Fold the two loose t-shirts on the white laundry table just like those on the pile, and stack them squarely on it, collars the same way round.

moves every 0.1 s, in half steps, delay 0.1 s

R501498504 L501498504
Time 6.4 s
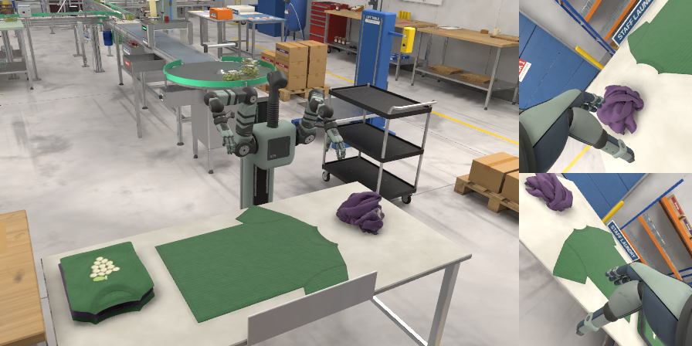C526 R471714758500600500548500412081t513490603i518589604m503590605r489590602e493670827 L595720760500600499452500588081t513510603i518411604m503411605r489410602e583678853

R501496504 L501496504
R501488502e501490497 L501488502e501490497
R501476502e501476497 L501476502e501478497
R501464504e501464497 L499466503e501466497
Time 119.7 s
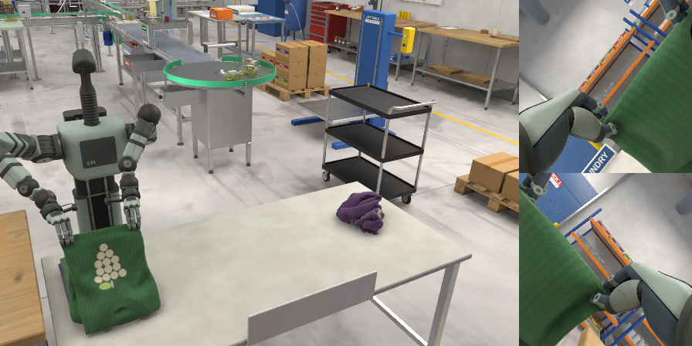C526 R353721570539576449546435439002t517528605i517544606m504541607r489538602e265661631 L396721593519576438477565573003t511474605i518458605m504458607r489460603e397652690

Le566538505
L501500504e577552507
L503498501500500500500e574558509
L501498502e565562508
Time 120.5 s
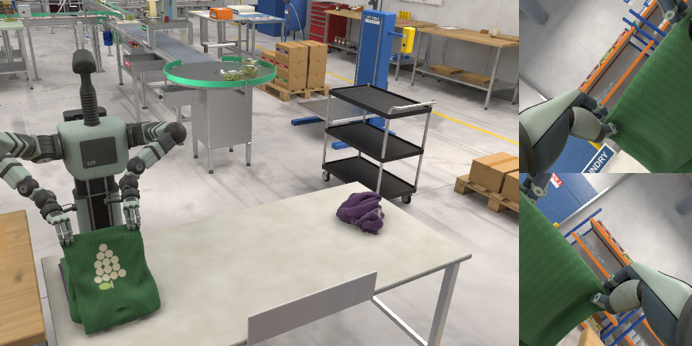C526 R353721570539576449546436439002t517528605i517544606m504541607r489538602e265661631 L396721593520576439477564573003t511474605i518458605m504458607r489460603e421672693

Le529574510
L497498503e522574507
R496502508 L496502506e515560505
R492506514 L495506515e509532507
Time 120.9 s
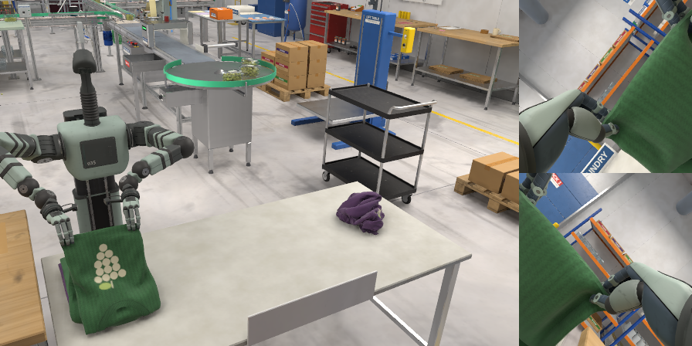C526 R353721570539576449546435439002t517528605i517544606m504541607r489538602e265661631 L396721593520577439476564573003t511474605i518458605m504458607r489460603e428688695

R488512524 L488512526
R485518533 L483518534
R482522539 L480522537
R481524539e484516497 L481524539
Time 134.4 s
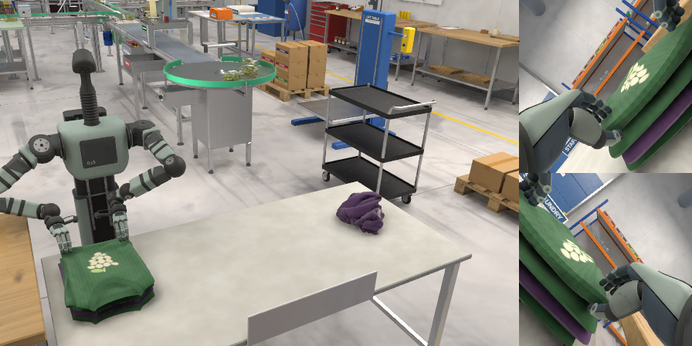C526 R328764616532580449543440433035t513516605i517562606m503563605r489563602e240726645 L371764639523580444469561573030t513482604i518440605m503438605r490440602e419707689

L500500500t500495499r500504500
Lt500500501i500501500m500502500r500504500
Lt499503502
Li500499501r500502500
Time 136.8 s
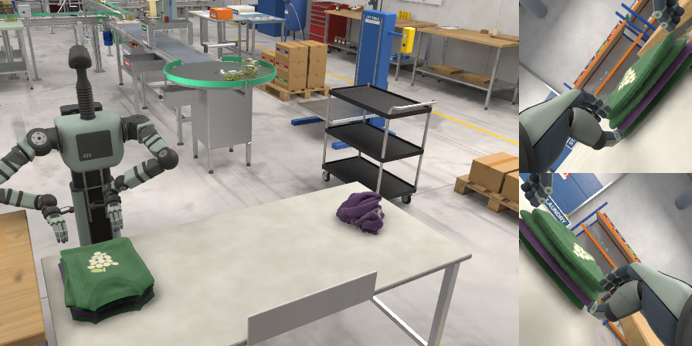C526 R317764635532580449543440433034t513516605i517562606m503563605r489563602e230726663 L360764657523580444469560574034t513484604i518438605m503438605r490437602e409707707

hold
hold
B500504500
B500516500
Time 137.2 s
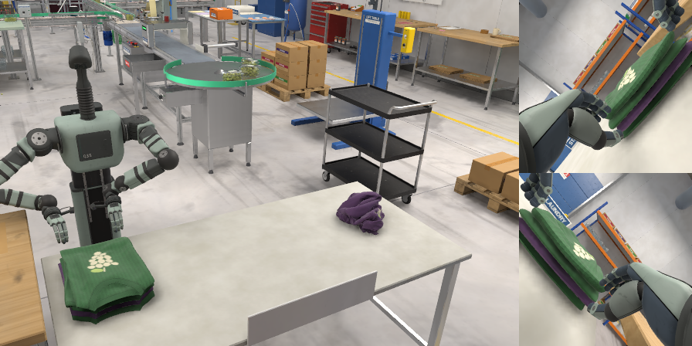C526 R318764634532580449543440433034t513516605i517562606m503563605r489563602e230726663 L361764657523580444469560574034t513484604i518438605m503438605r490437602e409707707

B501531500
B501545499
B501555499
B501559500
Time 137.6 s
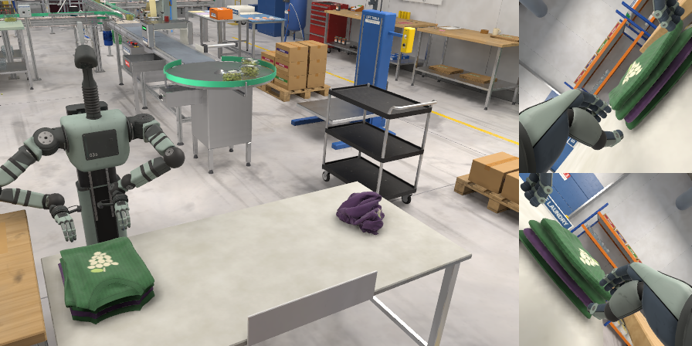C526 R327764639532580449543440433034t513516605i517562606m503563605r489563602e241727668 L370764662524580445470560574034t513484604i518438605m503438605r490437602e420707712

B501558500
B501552499
B501542499
B501528500
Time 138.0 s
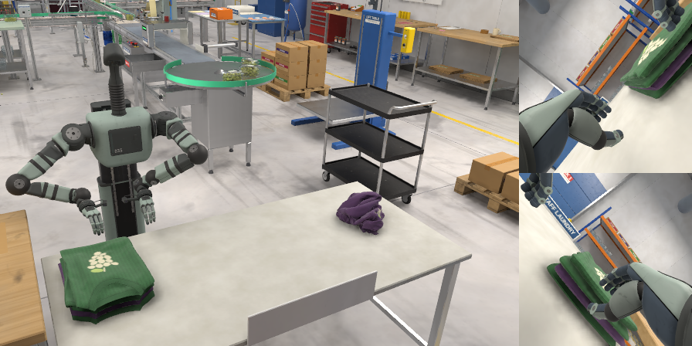C526 R349764651532580449543440433034t513516605i517562606m503563605r489563602e261726679 L392764673523580444469560574034t513484604i518438605m503438605r490437602e441707723

B500513500
hold
hold
hold
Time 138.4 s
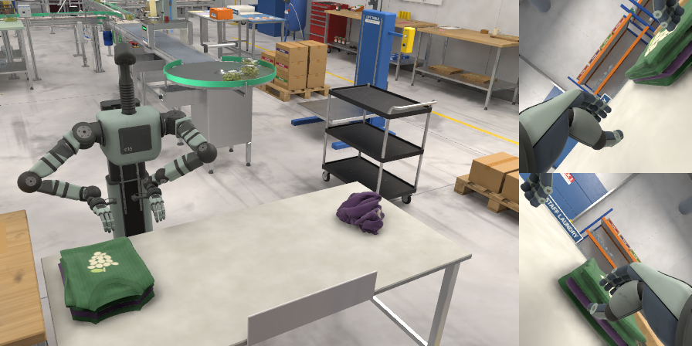C526 R356764654532580449543440433034t513516605i517562606m503563605r489563602e268726683 L399764677523580444469560574034t513484604i518438605m503438605r490437602e447708727

hold
hold
hold
hold
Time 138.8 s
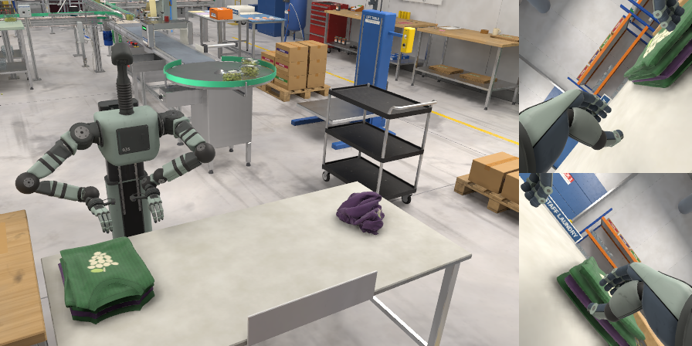C526 R355764654532580449543440433034t513516605i517562606m503563605r489563602e268726683 L398764677523580444470560574034t513484604i518438605m503438605r490437602e447707727

hold
hold
hold
R510486492t500498500i500503500m500503500r500503500 L508484493t500503501i500496500m500496500r500497500
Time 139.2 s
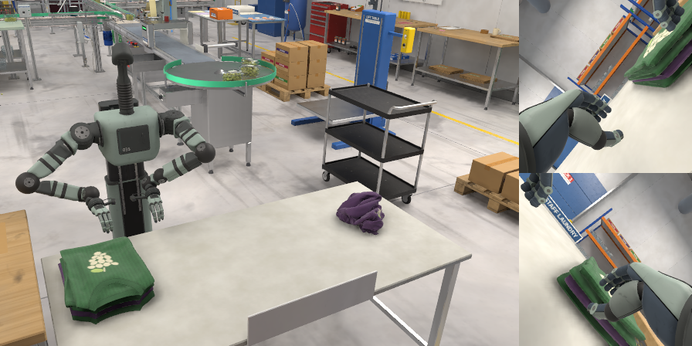C526 R355764654532580449543440433034t513516605i517562606m503563605r489563602e268726683 L398764676523580444470560574034t513484604i518438605m503438605r490437602e447707727

R519472478500498500500t500494500i500507500m500506500r500506500 L516468479500502500500t500507501i500493500m500493500r500493500
R530454461499496498500t500491500i500510500m500509500r500509500 L526452462498504501500t500510500i500490500m500490500r500490500
R535442451499494498500t500489500i500511500m500510500r500510500 L534440453498504501500t500510500i500490500m500490500r500490500
R535436446497494499500 L539434449498504501500
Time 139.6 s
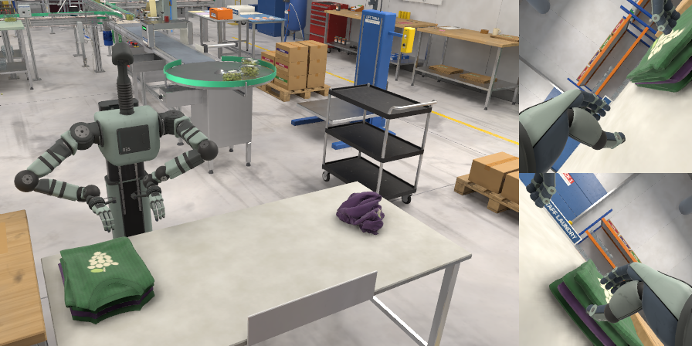C526 R359759649533580450544440434045t512511605i518568606m503568605r489569602e268722680 L401758672522580444471561574046t512490605i518431605m503431605r490431602e451704729

R533434445 L540436448498504501500
R533434447503496501500 L540436448500504500500
R531434446505496502500 L540438448503504501500
R529438446508500505500 L547444448507502502500
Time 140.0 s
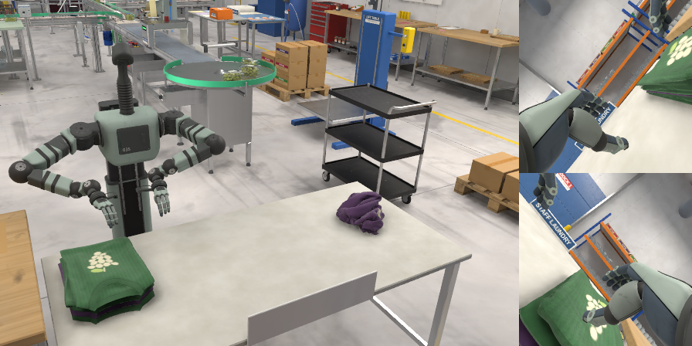C526 R367745637535579450546439436059t512503605i518576606m503575605r489575602e267709676 L409745660521579443473561575060t512497605i518425605m503425605r490424602e459702736

R527444447511502507500 L554450450510502503500e502570527
R524444444512502508500 L563452453510502505500e492548514
R521442443512502510500 L566448454511500507500e490520495
R518440446512502510500 L571448461513500506500e489500487
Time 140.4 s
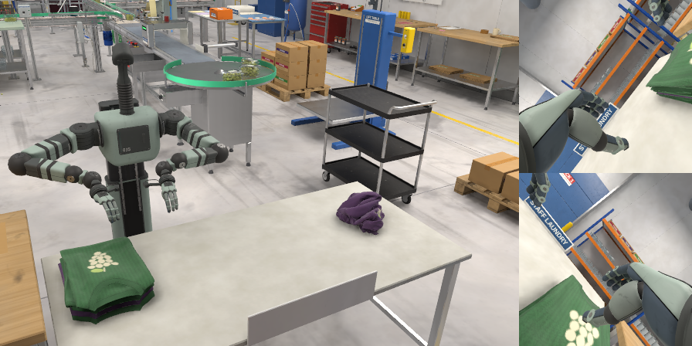C526 R372732624532583455548444432060t512503605i518576606m503575605r489576602e272699671 L420735649518584448473555579060t512497605i518425605m503425605r490424602e460715742

R516436451514504510500 L571446467513500506500
R509430462515504511500 L571444484515502505500e503454484
R503424473518504513500 L569440502517502506500e508428488
R492426490523504515500 L565440520522500507500e515414494
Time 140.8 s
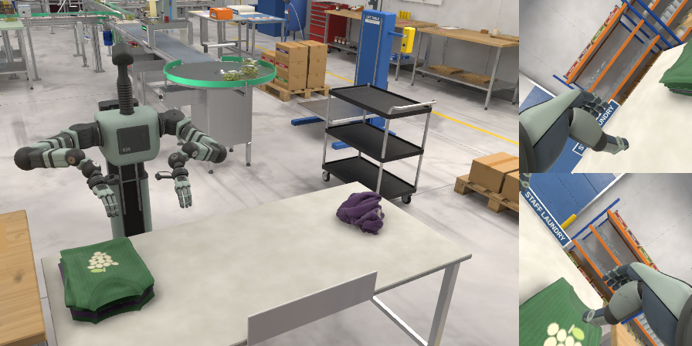C526 R376719613525589463550455426060t512503605i518576606m503575605r489576602e282689665 L435725642514589457471545585060t512497605i518425605m503425605r490424602e459711739

R482428504525506516500 L561442531524498506500e515408501
R471432519528508517500 L563446538524498508500e516404513
R464434529528508517500e533420513 L565450542524500508500e515408522
R459436539528506517500e518410525 L568452545524500508500e508412527
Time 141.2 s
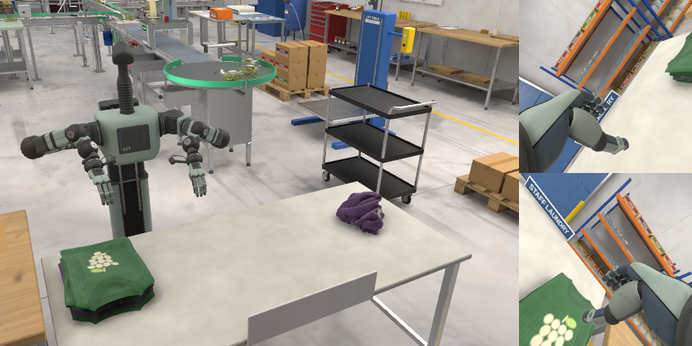C526 R372704613514597479551474418060t512503605i518576606m503575605r489576602e291677664 L448713647509596472469529591060t512497605i518425605m503425605r490424602e463692740

R453436545525506516500e509408535 L567452547522500509500e504416526
R457452544520506514500e503424535 L554460542518500508500e500434522
R465464537514504510500e499440532 L538472533515500505500e497454514
R480482520508502505500e501466519 L520486518e495476504
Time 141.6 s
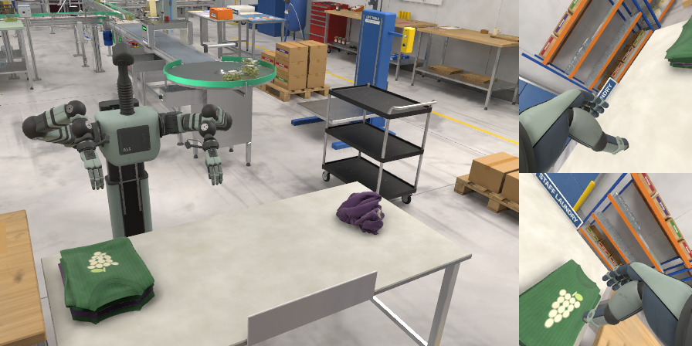C526 R363692622503600496549495413060t512503605i518576606m503575605r489576602e293659671 L462704657503599488468512594060t512497605i518425605m503425605r490424602e464676747

R492494507
hold
hold
hold
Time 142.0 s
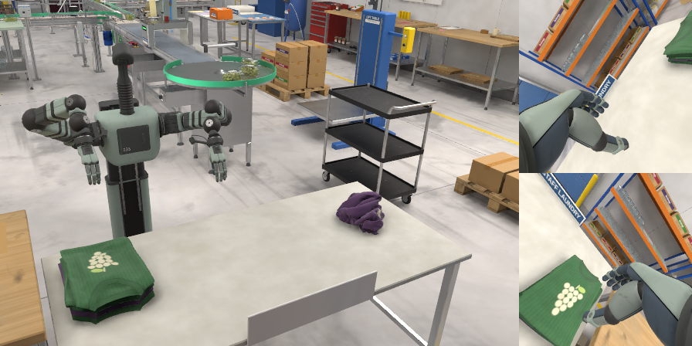C526 R360690625500600500548500412060t512503605i518576606m503575605r489576602e292654674 L464703659502600492468509594060t512497605i518425605m503425605r490424602e464672748

hold
hold
R500500504 L497498503
hold
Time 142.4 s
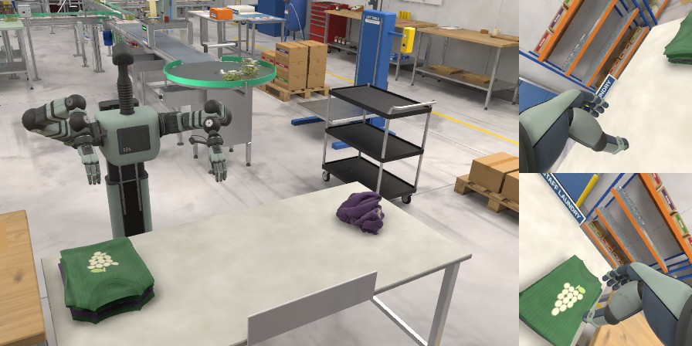C526 R360690625500600500548500412060t512503605i518576606m503575605r489576602e292654674 L464702659503600492468509594060t512497605i518425605m503425605r490424602e464672748

hold
hold
hold
B501504500
B502509500
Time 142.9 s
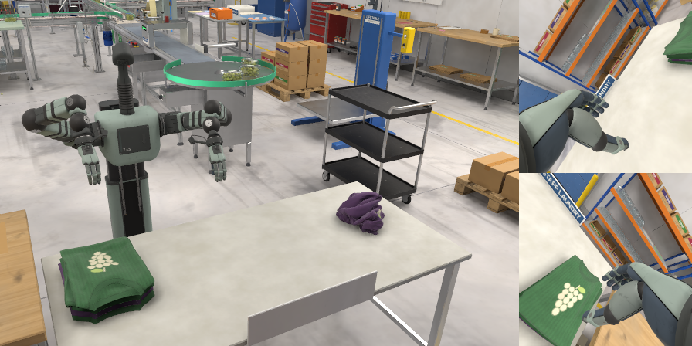C526 R361690625500600500548500412060t512503605i518576606m503575605r489576602e292654674 L464702659503600492468509594060t512497605i518425605m503425605r490424602e464672748

B502516500
B503521500
B504526500
B505531499
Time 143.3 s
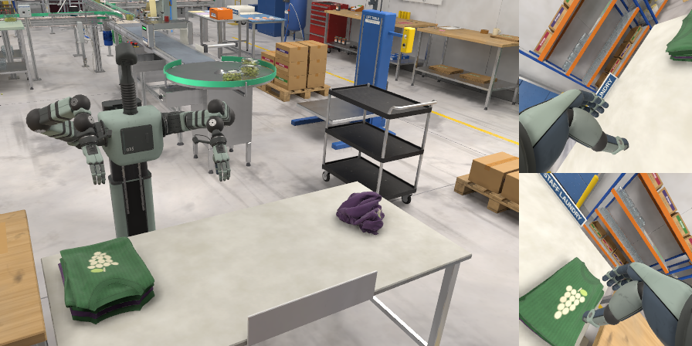C526 R365690627500600500548500412060t512503605i518576606m503575605r489576602e298654676 L469702661503600492468509594060t512497605i518425605m503425605r490424602e470672750

B506537499
B507542499
B508546500
L504500505 B508550500
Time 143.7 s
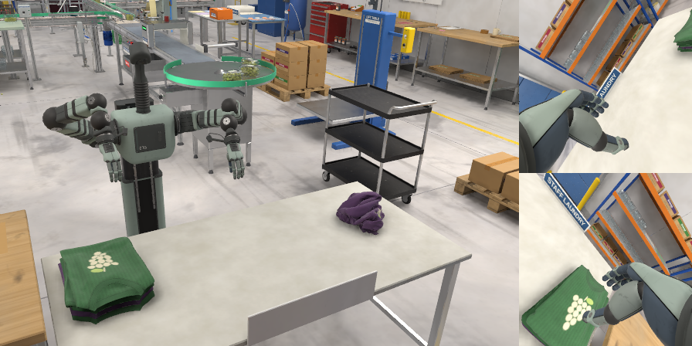C526 R379690632500600500548500412060t512503605i518576606m503575605r489576602e312654681 L483702666503600492468509594060t512497605i518425605m503425605r490424602e484672754

B509554499
B509557499
B510561499
B511564499
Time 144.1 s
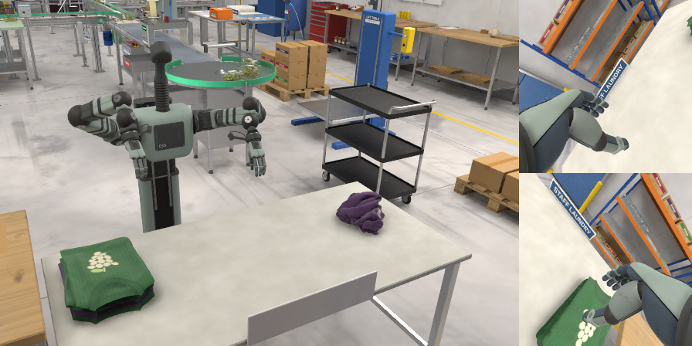C526 R401690639500600500547500412060t512503605i518576606m503575605r489576602e333654689 L505702673503600492469509594060t512497605i518425605m503425605r490424602e505672762

B511567499
B511569500
B511571500
B512572499
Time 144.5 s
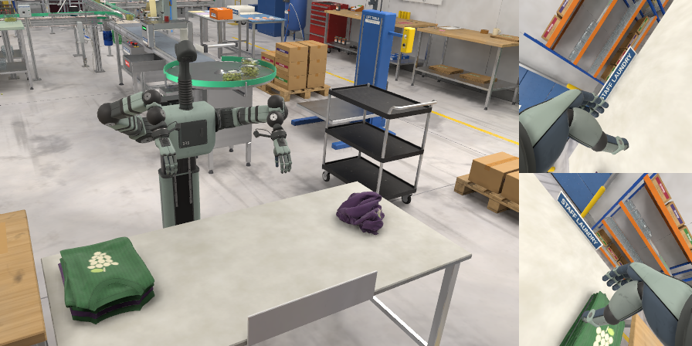C526 R427690648500600500547500412060t512503605i518576606m503575605r489576602e359654698 L531703682503600492469509595060t512497605i518425605m503425605r490424602e532672771

B512573499
B512573499
B512574499
B512573499
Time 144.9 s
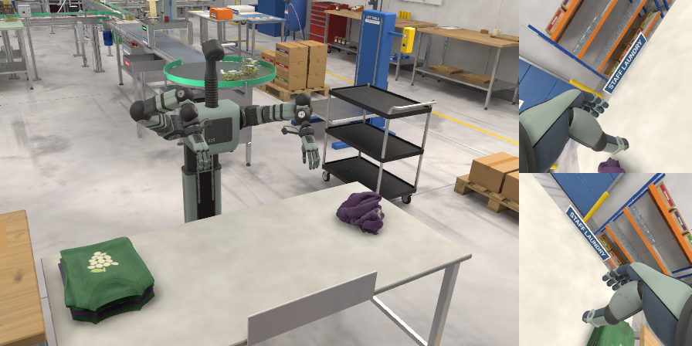C526 R457690659500600500547500412060t512503605i518576606m503575605r489576602e389654708 L561702692503600492469509595060t512497605i518425605m503425605r490424602e561672781

B512572499
B512571499
B512570499
B511567499
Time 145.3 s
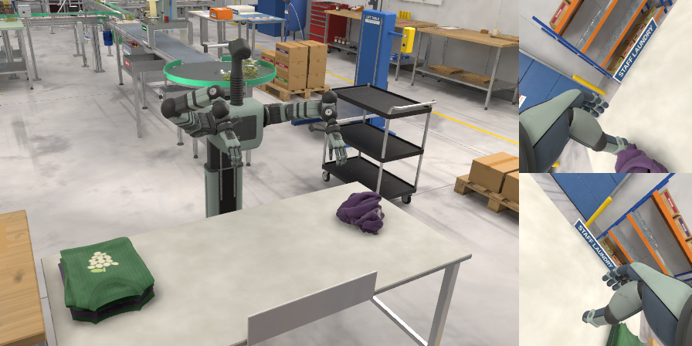C526 R486690669500600500547500412060t512503605i518576606m503575605r489576602e418654719 L590702702502600491469509595060t512497605i518425605m503425605r490424602e591672790

B511565499
B510562499
B510559499
B509554499
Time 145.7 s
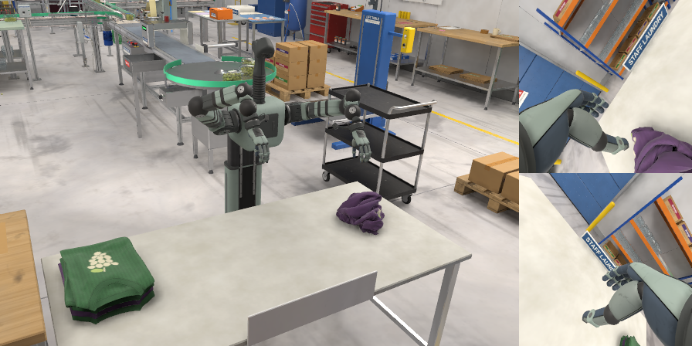C526 R512690678500600500547500412060t512503605i518576606m503575605r489576602e444654728 L616702710502600491470509595060t512497605i518425605m503425605r490424602e617672799

B508550500
B507547500
B507542499
B506537499
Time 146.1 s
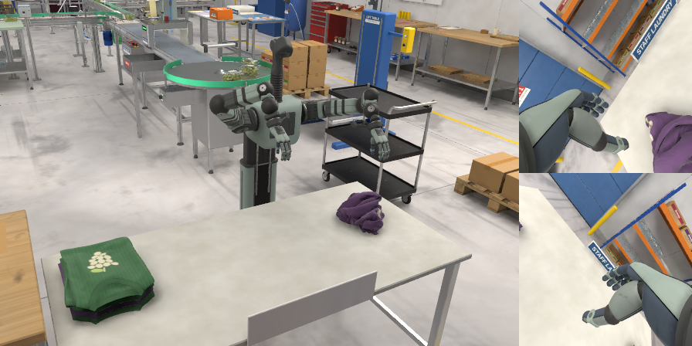C526 R533690685500600500546500411060t512503605i518576606m503575605r489576602e465654735 L637703717502600491470509595060t512497605i518425605m503425605r490424602e638672806

B505532500
B504527500
B504521499
B503516499
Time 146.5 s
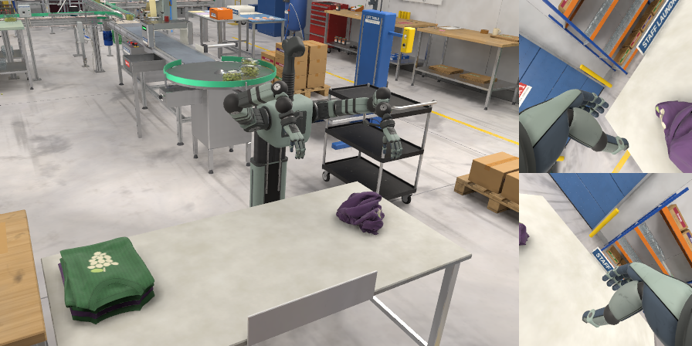C526 R547690690500600500546500411060t512503605i518576606m503575605r489576602e478654740 L651703722502600491470509595060t512497605i518425605m503425605r490424602e652672810

B502511500
hold
hold
hold
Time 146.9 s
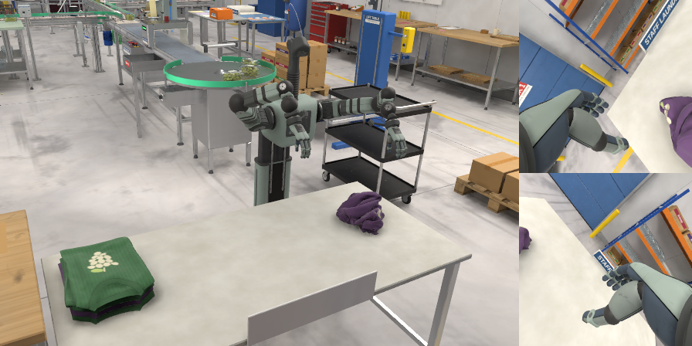C526 R551690691500600500546500411060t512503605i518576606m503575605r489576602e483654741 L656703723502600491470509595060t512497605i518425605m503425605r490424602e657672812

hold
hold
hold
hold
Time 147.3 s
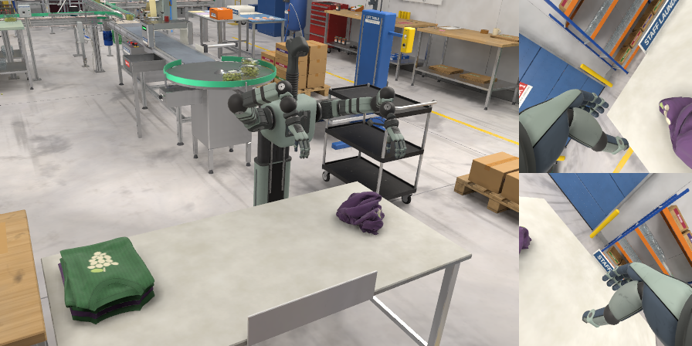C526 R550690691500600500546500411060t512503605i518576606m503575605r489576602e483654741 L654702723503600491470509595060t512497605i518425605m503425605r490424602e656672812

B505496500
B514487501
B526477502
B536469503
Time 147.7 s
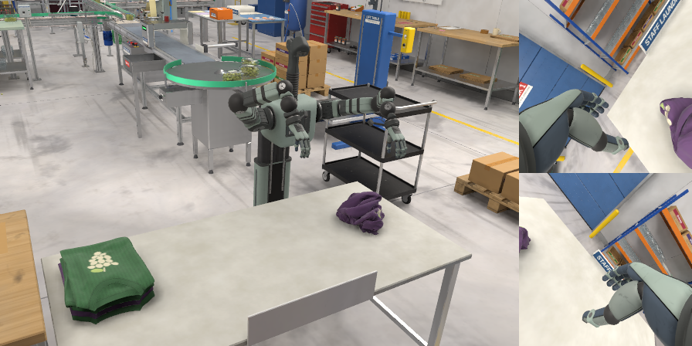C526 R550689690500600499546499411060t512503605i518576606m503575605r489576602e482654738 L655702722502600491470509595060t512497605i518425605m503425605r490424602e656672809

B542463502
B544461502
B542463503
B536469503
